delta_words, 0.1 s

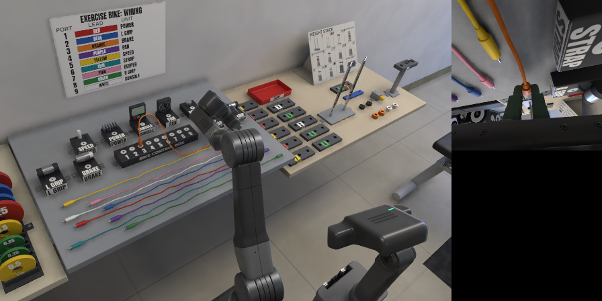R 158 934 1173, 54 74 40, -52 -8 85, 13. Base. Camera 974, 8 68 73, 99 -12 0

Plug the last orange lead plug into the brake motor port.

R left 12 up 22 near 1 tipaway 2 cw 8 tipleft 10 close 13 B500500500
